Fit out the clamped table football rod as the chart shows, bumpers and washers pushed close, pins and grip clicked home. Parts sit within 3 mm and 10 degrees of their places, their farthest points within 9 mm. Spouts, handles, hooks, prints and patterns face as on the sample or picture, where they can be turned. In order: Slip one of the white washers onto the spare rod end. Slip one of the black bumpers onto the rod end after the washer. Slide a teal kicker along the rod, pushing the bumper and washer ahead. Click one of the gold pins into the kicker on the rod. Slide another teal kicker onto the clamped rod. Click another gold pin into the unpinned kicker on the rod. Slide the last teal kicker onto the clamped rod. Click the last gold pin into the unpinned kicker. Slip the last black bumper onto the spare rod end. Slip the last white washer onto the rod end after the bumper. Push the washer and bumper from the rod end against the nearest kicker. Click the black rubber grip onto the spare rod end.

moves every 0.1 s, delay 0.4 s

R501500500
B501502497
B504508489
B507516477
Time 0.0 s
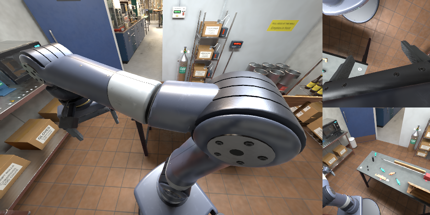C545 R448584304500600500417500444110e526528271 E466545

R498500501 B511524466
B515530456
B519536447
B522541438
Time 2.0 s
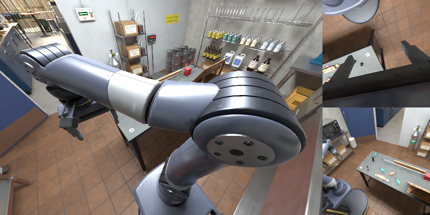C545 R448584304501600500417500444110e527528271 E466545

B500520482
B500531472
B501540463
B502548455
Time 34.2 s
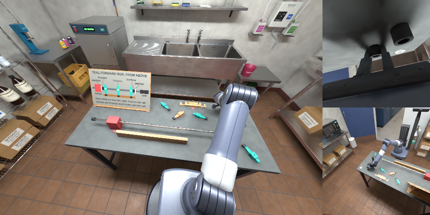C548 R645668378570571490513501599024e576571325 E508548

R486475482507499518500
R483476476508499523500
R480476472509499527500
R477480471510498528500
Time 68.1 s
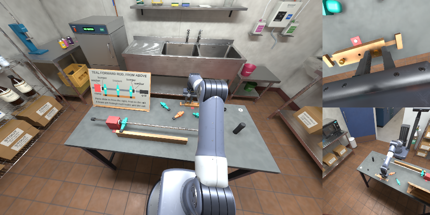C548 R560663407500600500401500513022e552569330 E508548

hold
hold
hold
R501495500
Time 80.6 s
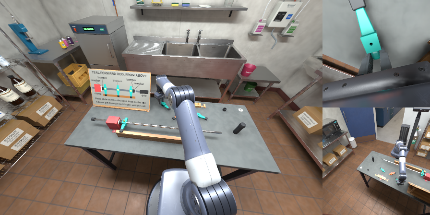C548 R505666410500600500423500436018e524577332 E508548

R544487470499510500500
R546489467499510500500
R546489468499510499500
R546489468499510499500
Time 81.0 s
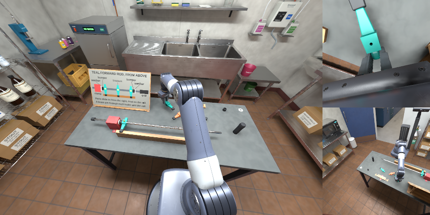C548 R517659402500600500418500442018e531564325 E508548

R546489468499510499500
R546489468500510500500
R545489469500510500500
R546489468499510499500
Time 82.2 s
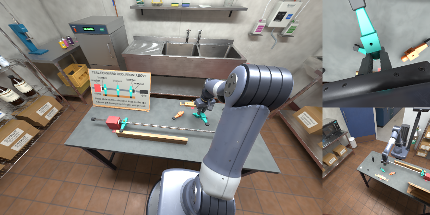C548 R576646361500600498401500484018e556537295 E508548

R539511473500510500500
R534521475499510499500
R526526479499508499500
R515524486500506500500
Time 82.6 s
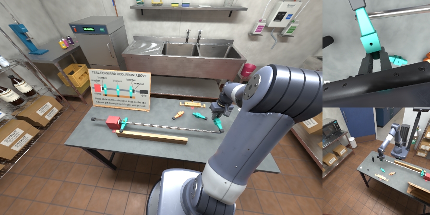C548 R594644348500600497400500499018e562535288 E508548

R505518491500505500500
R498509496
R495503498
R496500500
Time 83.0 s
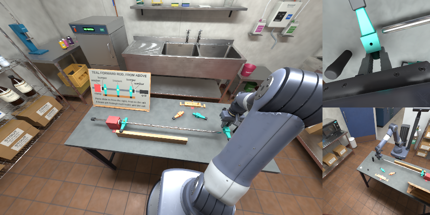C548 R606654339500600496401500511018e569537289 E508548

R498500500
hold
hold
hold
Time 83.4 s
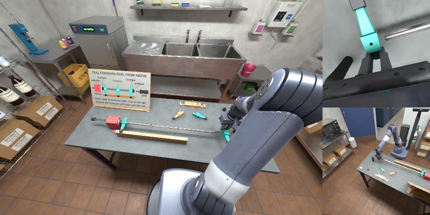C548 R605656338500600496401501513018e570538290 E508548

hold
hold
R499499500
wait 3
R499500499
R498500500
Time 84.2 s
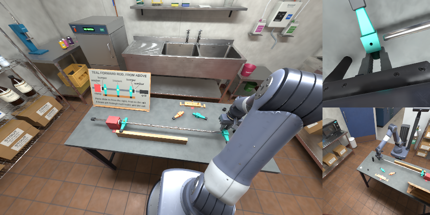C548 R604656338500600496401500513018e569538290 E508548

R496500500
R493500500
R490499501500500501500
R487499501
R481500501
R475500502
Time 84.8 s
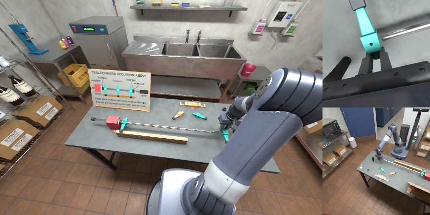C548 R603656338500600496401500513018e569538290 E508548

R468499504
R461499505
R454499505
R450500506
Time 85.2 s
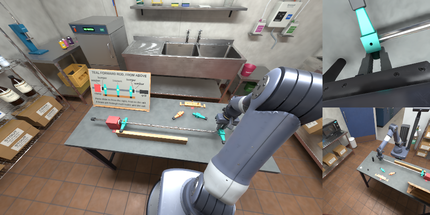C548 R596657339499600496401500513018e565537290 E508548

R446500506
R445499506
R444499506
R445499506
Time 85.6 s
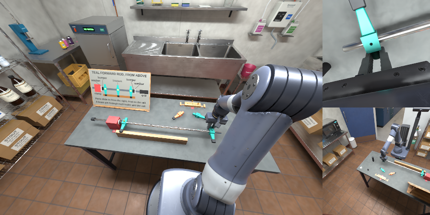C548 R578656342500600496401500513018e557535290 E508548

R446500507
R445500507
R444499507
R444499506
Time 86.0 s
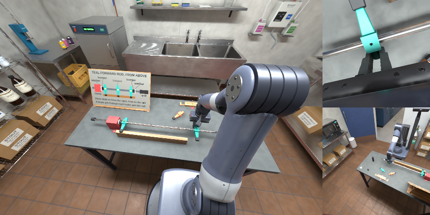C548 R555656345500600496401501513018e547534291 E508548

R444499506
R445500507
R448500507
R451499506
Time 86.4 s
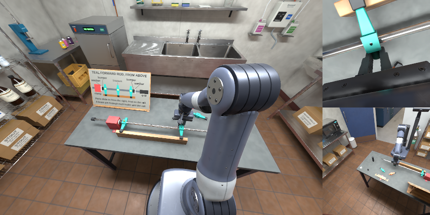C548 R531656348500600496401501513018e538536293 E508548

R458499505
R468499503
R481499502
R491500501
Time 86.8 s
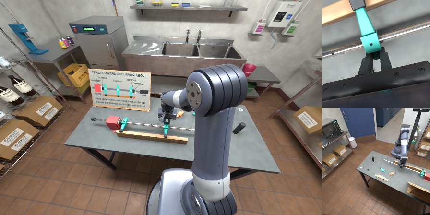C548 R507656351500600496401501513018e527539296 E508548

R497499500
hold
hold
hold
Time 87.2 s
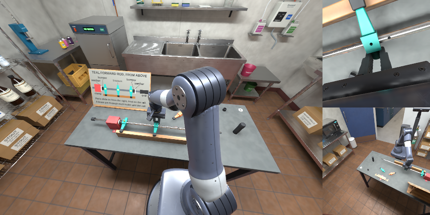C548 R495656353500600496401500513018e523541298 E508548

hold
hold
R502499499
hold
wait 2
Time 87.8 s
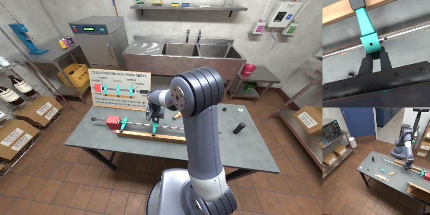C548 R495656353500600496401500513018e523541298 E508548

R498499500501500500500
R494499500
R489499501502500500500
R487499501502500500500
R489498501502500500500
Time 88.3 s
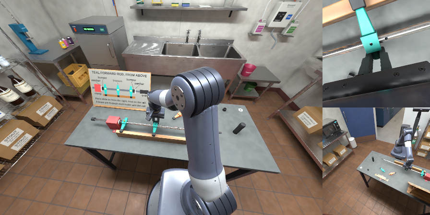C548 R495656353500600496401500513018e523541297 E508548

R493498501
R496499500
hold
hold
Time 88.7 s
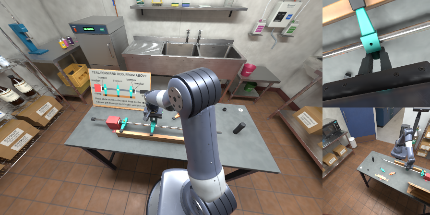C548 R490656354500600499401500513018e520541297 E508548

hold
R501499499500500500514
hold
hold
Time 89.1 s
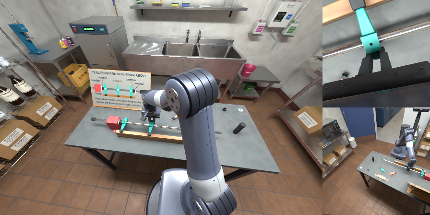C548 R488656354500600499401500514018e520542297 E508548

hold
R501497500
R501493500
R504487501
R508481504
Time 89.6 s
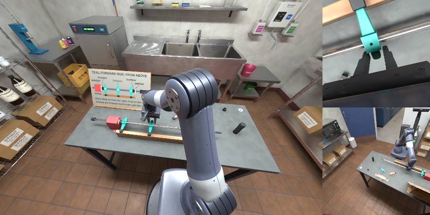C548 R488656354500600499401500513032e520542297 E508548

R516480511500500500495
R527484518
R537490524
R543495529
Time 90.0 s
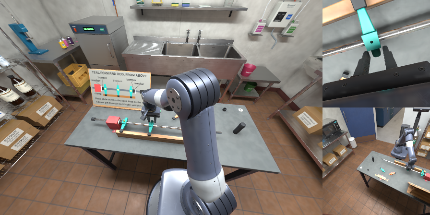C548 R489652355500600499401500514032e522540295 E508548

R545500531
R547502532
R546503531
R546503531
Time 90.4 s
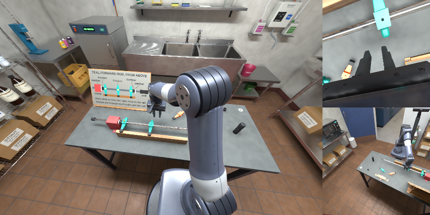C548 R501646363500600499401500514027e528540298 E508548

R546502532
R546502531
R545503531
R545503531
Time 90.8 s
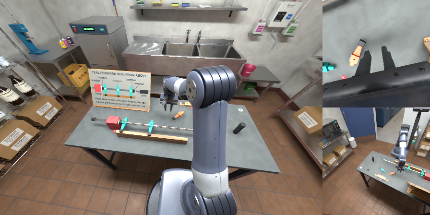C548 R521648377500600499401500513027e535544307 E508548

R546502531
R545502530
R544503530
R543504529
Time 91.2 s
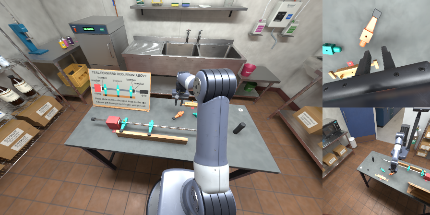C548 R541649391500600499401500513027e544552317 E508548

R537507525
R529510520
R518511512
R509509505
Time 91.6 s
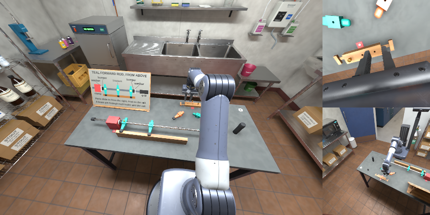C548 R560651404500600499401500514027e553564326 E508548

R503506501
hold
R500500499501500500500
hold
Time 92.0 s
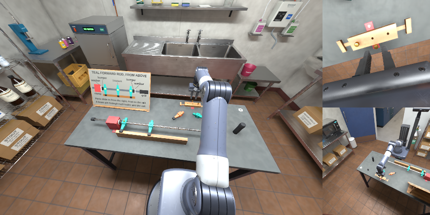C548 R571655411500600499401500513027e557573331 E508548

hold
R499504499
R498509498
R498514498
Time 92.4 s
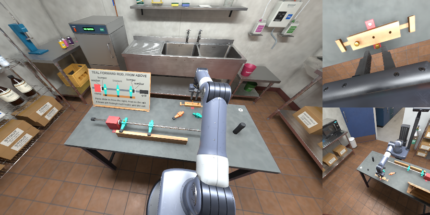C548 R572656412500600500401500513027e557573331 E508548

R499515498
R499511499
R500504499
R500501499
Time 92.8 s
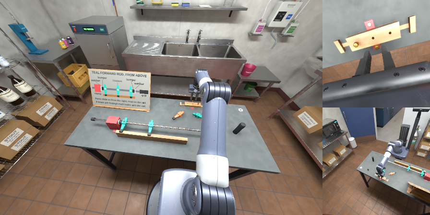C548 R571659412500600500401500513027e557574332 E508548

hold
R500499499500500500473
hold
hold
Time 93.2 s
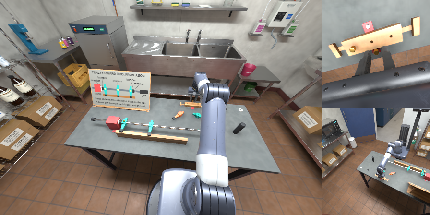C548 R571663411500600500401500513027e557575333 E508548

hold
hold
hold
hold
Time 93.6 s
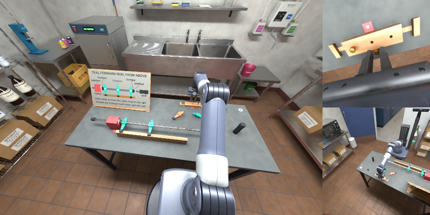C548 R571663411500600500401500513011e557575333 E508548

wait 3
R500499499
hold
hold
R500495499
R500490499
R499483498
R497478497
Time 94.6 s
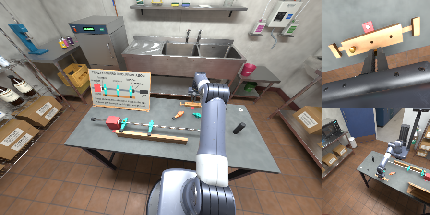C548 R571663411500600500401500513008e557575333 E508548

R489476491
R481479484
R470483475
R462487468
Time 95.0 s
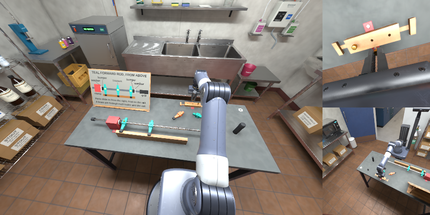C548 R570657411500600500401500513008e557572331 E508548

R458489465
R458490465
R457490465
R457490465
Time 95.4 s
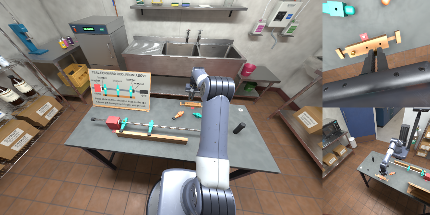C548 R558650402500600500401500513008e550559322 E508548

R457490464
R457491464
R456491464
R458491465
